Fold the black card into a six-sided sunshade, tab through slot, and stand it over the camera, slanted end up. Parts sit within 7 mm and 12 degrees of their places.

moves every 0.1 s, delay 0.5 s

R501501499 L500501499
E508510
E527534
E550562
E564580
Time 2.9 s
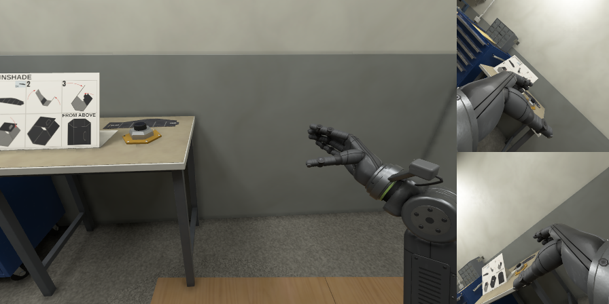C526 R541541348405498531530468590081t513490603i518589604m503590605r489590602l476588586e579619282 L411521304558499581581512442081t513510603i518411604m503411605r489410602l476412586e376586219 E485527

E561576
E542552
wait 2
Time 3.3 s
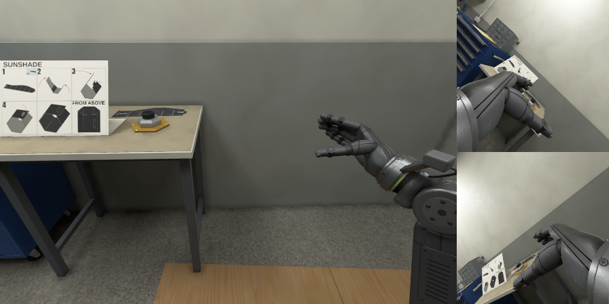C530 R548539346407498537535468588081t513490603i518589604m503590605r489590602l476588586e582618278 L416519310563499578577512438081t513510603i518411604m503411605r489410602l476412586e376584227 E488531

hold
hold
hold
hold
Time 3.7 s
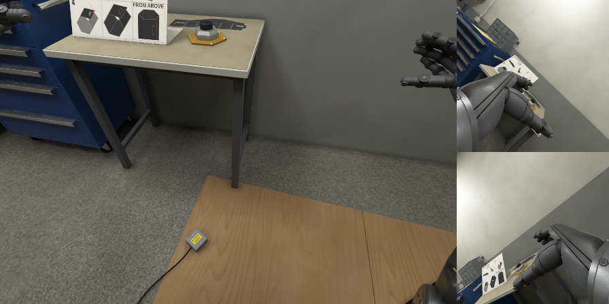C547 R573533336418499557555468577081t513490603i518589604m503590605r489590602l476588586e591612262 L437514331579499561561512422081t513510603i518411604m503411605r489410602l476412586e379579259 E502548

hold
R500499499 L500499498
R500495499e502492503 L500495498e498489501
R500490499e502486503 L500490498e498484501
R500484499e501480502 L500484499e499479501
R500479499e501476502 L500479499e499474501
R500474499e502471503 L500474499e498469501
R500470499e504468505 L500470499e497464501
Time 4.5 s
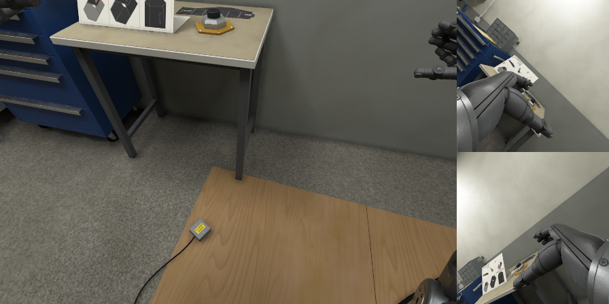C548 R575533335419498558556468577081t513490603i518589604m503590605r489590602l476588586e591612261 L438513332580499560560512421081t513510603i518411604m503411605r489410602l476412586e379578262 E503549

R501467499e505465507 L500467499e496460501
R501467499e505466507 L500467498e496460501
R501469499e504467505 L500470498e497463501
R500472499e503469504 L501472498e498466500
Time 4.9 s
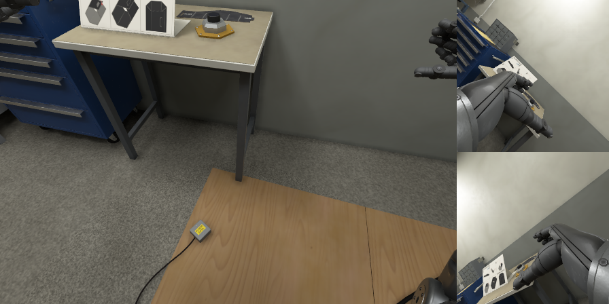C548 R575533335419498558556468577081t513490603i518589604m503590605r489590602l476588586e591611261 L438513332580499560560512421081t513510603i518411604m503411605r489410602l476412586e379577262 E503549

R500474499e501470502 L500474499e499468500
R500474499e501470502 L500474499e499468500
R500472499e502469503 L500473499e499467500
R500473499e502469503 L500473498e499468501
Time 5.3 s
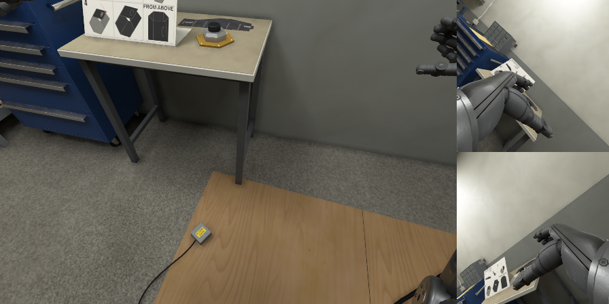C548 R575532335419499558556468577081t513490603i518589604m503590605r489590602l476588586e592611262 L438512332580499560560512421081t513510603i518411604m503411605r489410602l476412586e379576262 E503549

R500474499e502470502 L500474498e499468501
R500473499e502470503 L500473498e498467501
R501473498e502470503 L500473499e498467500
R501473498e502470503 L500473499e498467500
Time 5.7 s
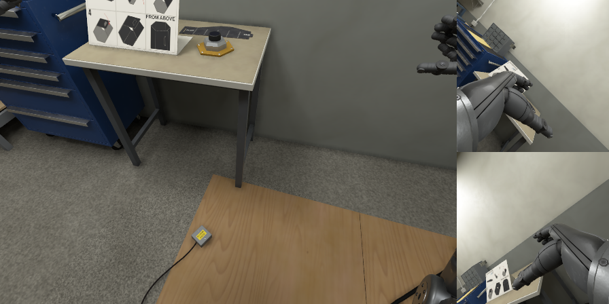C548 R575531335419499558556468577081t513490603i518589604m503590605r489590602l476588586e592611262 L438512332580499560560512421081t513510603i518411604m503411605r489410602l476412586e379576262 E503549

R501474499e501470502 L500474499e499469500
R500473499e501469502 L500473499e499468501
R500472499e502468503 L500472498e499466501
R500473499e502469503 L500473498e499467501
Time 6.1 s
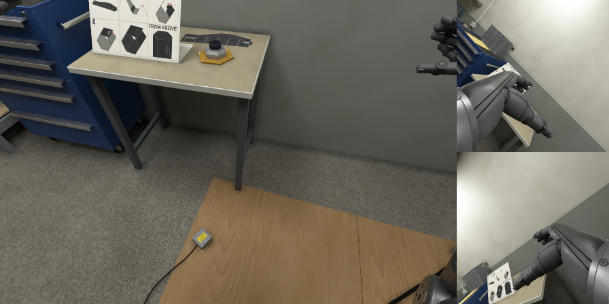C548 R575531335419499558556468577081t513490603i518589604m503590605r489590602l476588586e592611262 L438512332580499560560512421081t513510603i518411604m503411605r489410602l476412586e379576262 E503549

R500472499e502469503 L500473498e498467500
R500472499e502469503 L500472499e498467500
R500472499e502469503 L500472499e498466500
R501472498e502469503 L500472499e498466501
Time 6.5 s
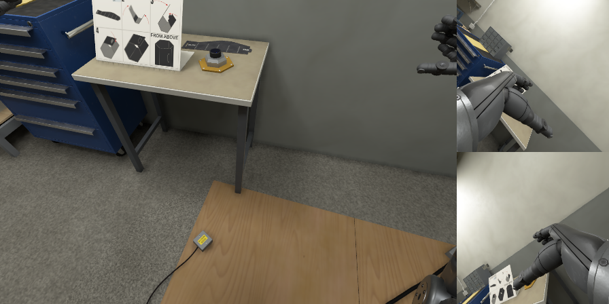C548 R575532335419498558556468577081t513490603i518589604m503590605r489590602l476588586e592611262 L438512332580499560560512421081t513510603i518411604m503411605r489410602l476412586e379576262 E503549

R501473498e502469503 L500473498e498467501
R501473498e502469503 L500473498e498467501
R500474499e502470503 L501474498e499468500
R500474499e502470503 L501474498e499468500
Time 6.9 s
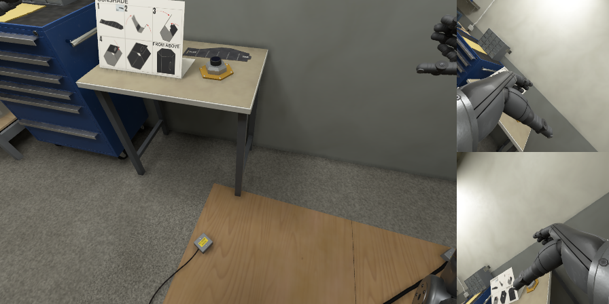C548 R575531335419498558556468577081t513490603i518589604m503590605r489590602l476588586e592611262 L438512332580499560560512421081t513510603i518411604m503411605r489410602l476412586e379576262 E503549

R500474499e502470503 L500474499e499468500
R500474499e501470503 L500474499e499469500
R500476499e500472501 L500476499e500472500
R501480499e498475499 L500480498e501476500
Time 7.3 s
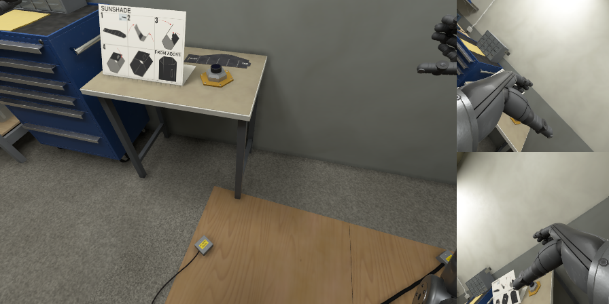C548 R575531335419499558556468577081t513490603i518589604m503590605r489590602l476588586e592611262 L438512332580499560560512421081t513510603i518411604m503411605r489410602l476412586e379576262 E503549

R501485498e499480499 L500486498e501481500
R501491498 L500491498
hold
hold
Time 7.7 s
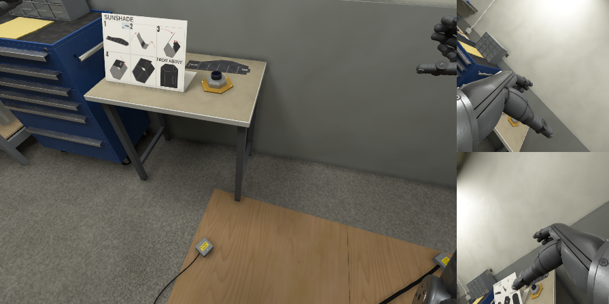C548 R575532335419499558556468577081t513490603i518589604m503590605r489590602l476588586e592611262 L438512332580499560560512421081t513510603i518411604m503411605r489410602l476412586e379576262 E503549

hold
R500500499
hold
hold
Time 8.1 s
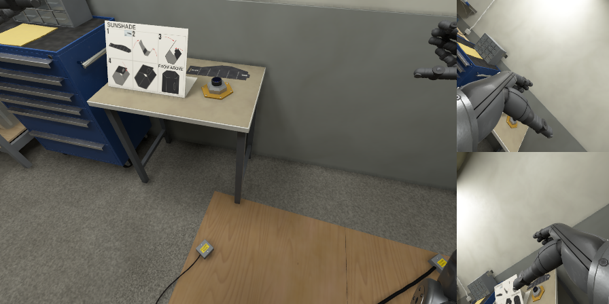C548 R575533335419498558556468577081t513490603i518589604m503590605r489590602l476588586e591612260 L439513332580499560560512421081t513510603i518411604m503411605r489410602l476412586e380579262 E503549

B501499500
B506496502
B513492504
B520487506
B526483508
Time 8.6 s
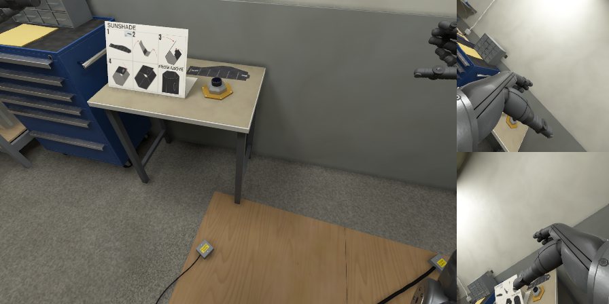C548 R575533335419498558556468577081t513490603i518589604m503590605r489590602l476588586e591612260 L439513332580499560560512421081t513510603i518411604m503411605r489410602l476412586e380578262 E503549

B532479510
B537475512
B543472513
B547469515
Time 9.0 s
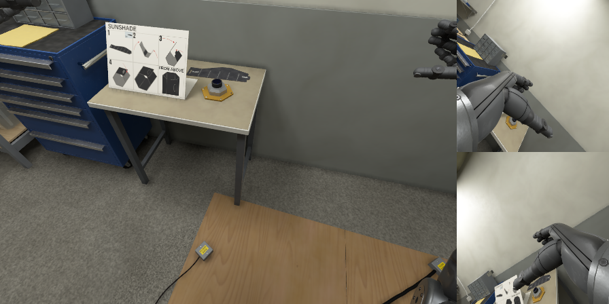C548 R575533335419499559556468576081t513490603i518589604m503590605r489590602l476588586e591612261 L439513333580499560560512421081t513510603i518411604m503411605r489410602l476412586e380578262 E503549

B551467516
B555465517
B558463518
B559461518
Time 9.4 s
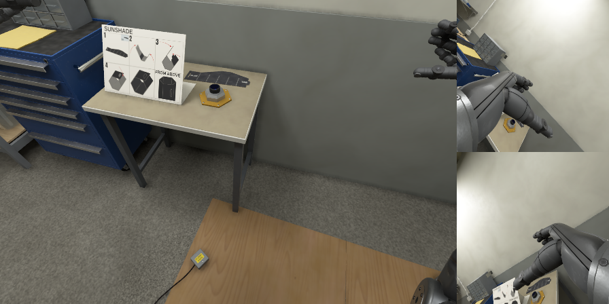C548 R575533335419499559556468577081t513490603i518589604m503590605r489590602l476588586e590612258 L439513332580499560560512421081t513510603i518411604m503411605r489410602l476412586e378578261 E503549

B560461518
B560461519
B560461519
B558462518
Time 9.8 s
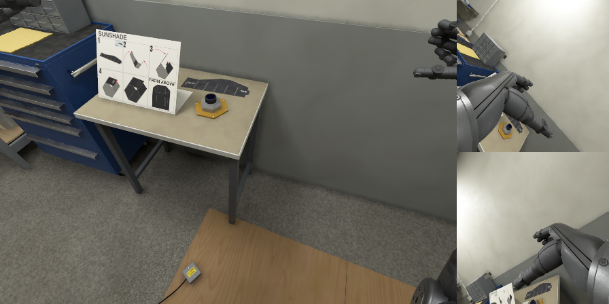C548 R575533335419498559556468577081t513490603i518589604m503590605r489590602l476588586e589612257 L438513332580499560560512421081t513510603i518411604m503411605r489410602l476412586e378578260 E503549

B556464517
B554465517
B550467516
B546470514
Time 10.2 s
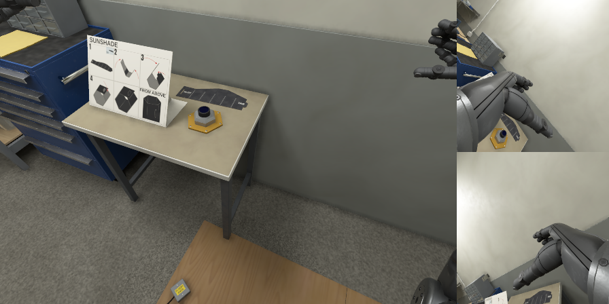C548 R575533335419498558556468577081t513490603i518589604m503590605r489590602l476588586e589612257 L438513332580499560560512421081t513510603i518411604m503411605r489410602l476412586e377578259 E503549

B541474512
B536477511
B529481510
B523484508
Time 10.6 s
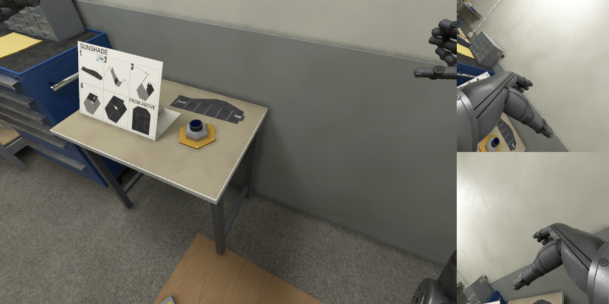C548 R575533335419498558556468577081t513490603i518589604m503590605r489590602l476588586e589612257 L438513332580499560560512421081t513510603i518411604m503411605r489410602l476412586e378578259 E503549

B517489505
B511493503
B505497502
B508499506
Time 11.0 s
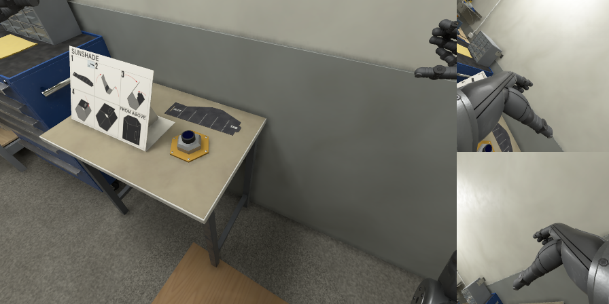C548 R575533334419498558556468577081t513490603i518589604m503590605r489590602l476588586e590612258 L438513332580499560560512421081t513510603i518411604m503411605r489410602l476412586e378578260 E503549

B519498513
B532497522
B543496528
B549496532
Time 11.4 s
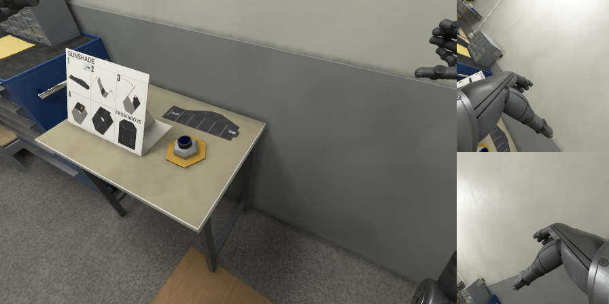C548 R575533334419498558556468577081t513490603i518589604m503590605r489590602l476588586e591612259 L438513332580499560560512421081t513510603i518411604m503411605r489410602l476412586e379578261 E503549

B550496534
B547496533
B541497528
B531498521
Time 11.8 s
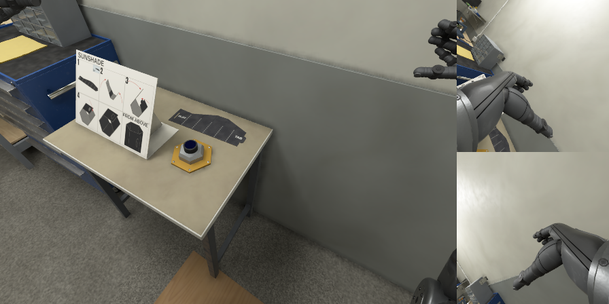C548 R575533335419498559556468576081t513490603i518589604m503590605r489590602l476588586e592612259 L439513333580499560560512421081t513510603i518411604m503411605r489410602l476412586e380578263 E503549

B519498513
hold
hold
hold
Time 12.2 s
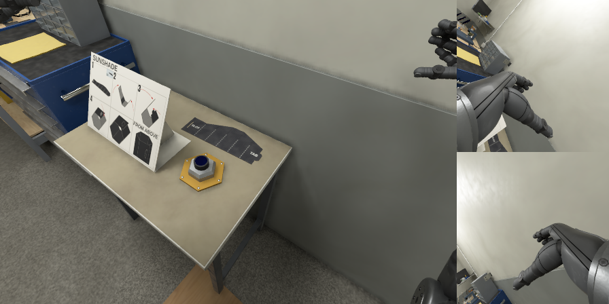C549 R575533335419499558556468577081t513490603i518589604m503590605r489590602l476588586e591612256 L438513332580499560560512421081t513510603i518411604m503411605r489410602l476412586e379578260 E503549

hold
hold
hold
hold
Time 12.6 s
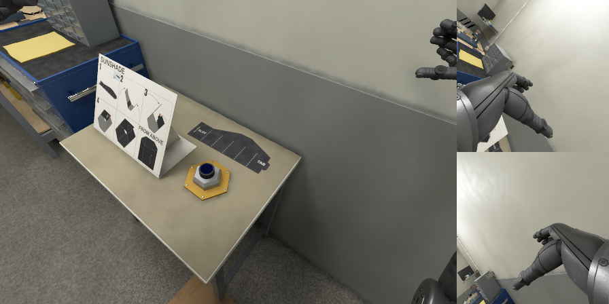C549 R575533334419499558556468577081t513490603i518589604m503590605r489590602l476588586e591612259 L438513331580499560560512421081t513510603i518411604m503411605r489410602l476412586e379578260 E503549

hold
hold
hold
hold
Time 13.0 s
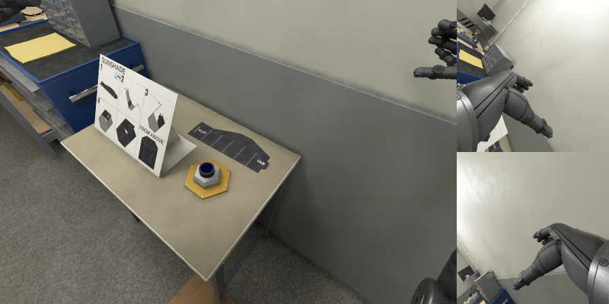C548 R575533335419499558556468577081t513490603i518589604m503590605r489590602l476588586e591612260 L439513332580499560560512421081t513510603i518411604m503411605r489410602l476412586e380578262 E503549

hold
R498501500499499500500
R492503504498497501500
R484505510496494502500
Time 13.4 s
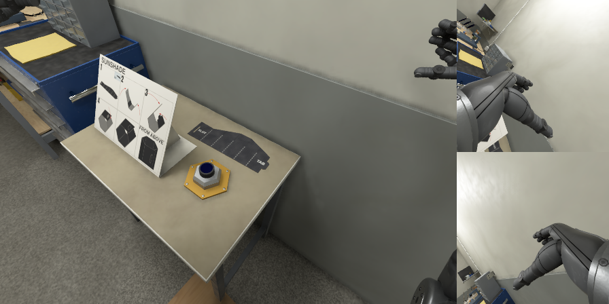C548 R575533335419498558556468577081t513490603i518589604m503590605r489590602l476588586e591612261 L439513332580499560560512421081t513510603i518411604m503411605r489410602l476412586e379578262 E503549

R474507516493491503500
R464510521490488504500
R453514525487485504500e500488524
R443518527484482504500e499486527
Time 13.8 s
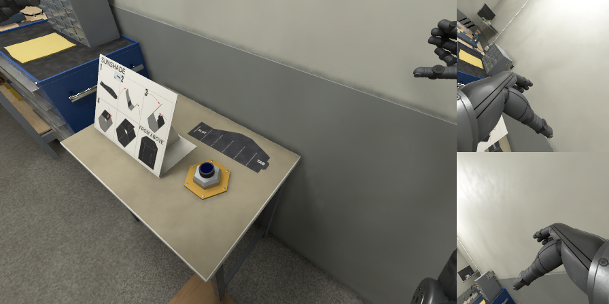C548 R575533335419499558556468577081t513490603i518589604m503590605r489590602l476588586e591612261 L438513332580499560560512421081t513510603i518411604m503411605r489410602l476412586e379578262 E503549

R433522528480481502500e499482530
R424528528477480500500e497480533
R416536525473481498500e496477535
R411545521471482494500e495475537
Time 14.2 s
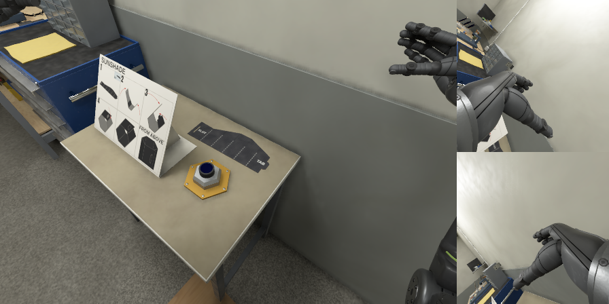C548 R568535339414500551550475583081t513490603i518589604m503590605r489590602l476588586e591611264 L438513332580499560560512421081t513510603i518411604m503411605r489410602l476412586e379578262 E503549

R410554516468484490500e495472537
R413565510467486486500e494469537
R420576505466490481500e494466536
R432587500466495476500e494464535
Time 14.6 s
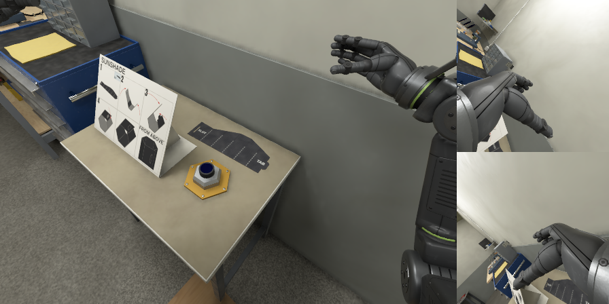C548 R544542349405506529529497596081t513490603i518589604m503590605r489590602l476588586e590607272 L439513332580499560560512421081t513510603i518411604m503411605r489410602l476412586e379578262 E503549

R448596497467500471500e494462533
R463599495472504467500e492460532
R470592491480503465500e486458533
R473583487489500464500e479457533
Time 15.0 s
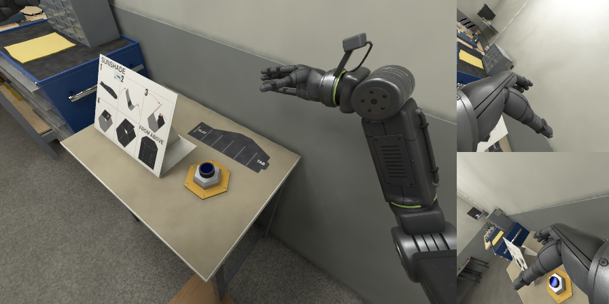C548 R518557353402520509514525596081t513490603i518589604m503590605r489590602l476588586e588599283 L439513332580499560560512421081t513510603i518411604m503411605r489410602l476412586e380578261 E503549

R480574487497497463500e473455533
R492566491502496463500e471454530
R508559499506497463500e472453526
R525552507509499463500e472453522
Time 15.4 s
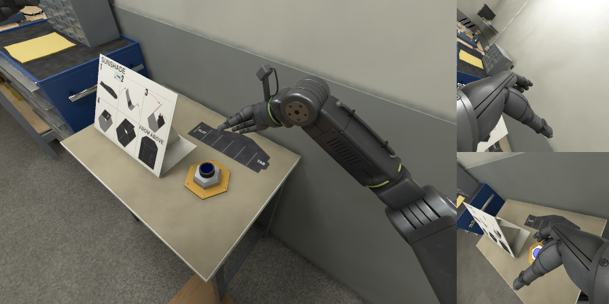C548 R497590352414550492524554581081t513490603i518589604m503590605r489590602l476588586e586589293 L439513332580499560560512421081t513510603i518411604m503411605r489410602l476412586e380578261 E503549

R539543516512500464500e474452518
R549531523514501465500e476455514
R555520529515502467500e479458510
R558509532515503470500e482460507
